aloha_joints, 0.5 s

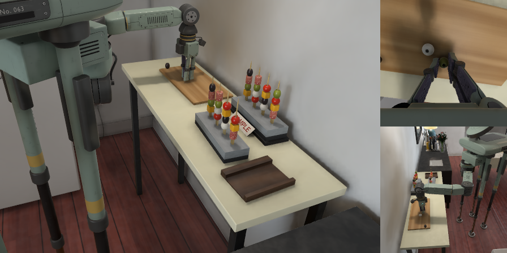R joints -56 97 87 88 83 93 -17, 775 113 40, 0 0 -100, -27 -96 0, 20. Torso joints 597. Base. Camera -249 -710 598, 67 52 -53, 63 -78 4
[-0.980, 1.693, 1.518, 1.543, 1.451, 1.628, -0.291, 0.17, 0.597, 0.000, 0.000, 0.000]

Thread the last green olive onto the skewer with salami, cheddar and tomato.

[-0.973, 1.783, 1.438, 1.525, 1.365, 1.711, -0.298, 0.17, 0.597, 0.000, 0.000, 0.000]
